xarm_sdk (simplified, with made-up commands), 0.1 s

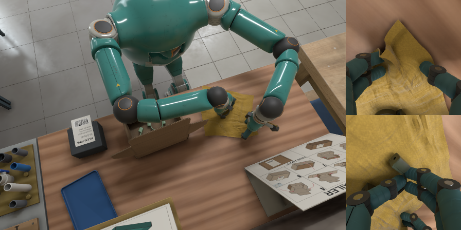R 457 174 808, -9 45 -89, -47 77 43, 0, tips 0 -5 144, 12 7 146, -12 8 146. L 574 215 796, -1 0 -100, 63 -77 0, 44, tips 0 30 144, 12 -30 145, -12 -32 145. Base. Camera 715 -180 1646, -33 13 -93, 33 94 1
right.set_servo_cartesian([456.6, 173.7, 807.8, 154.2, 8.2, -152.4])
right.set_gripper_position(0)
right.move_thumb(0.0, -4.9, 143.7)
right.move_index(11.5, 6.9, 145.9)
right.move_middle(-11.5, 8.0, 146.0)
left.set_servo_cartesian([573.8, 215.1, 795.8, -179.8, 0.2, 39.4])
left.set_gripper_position(299)
left.move_thumb(0.0, 30.5, 144.3)
left.move_index(11.5, -29.9, 145.2)
left.move_middle(-11.5, -32.0, 145.3)
base.move(0.0, 0.0, 0.0)

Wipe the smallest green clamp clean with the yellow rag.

right.set_servo_cartesian([451.0, 169.6, 795.6, 154.4, 8.1, -152.5])
right.move_thumb(0.0, 6.9, 137.5)
right.move_index(11.5, -5.6, 139.9)
right.move_middle(-11.5, -7.0, 139.4)
left.set_servo_cartesian([575.2, 216.4, 782.4, -180.2, 0.6, 39.6])
left.set_gripper_position(320)
left.move_thumb(0.0, 33.2, 145.0)
left.move_index(11.5, -30.8, 146.3)
left.move_middle(-11.5, -31.3, 146.5)
base.move(0.1, 0.0, 0.0)
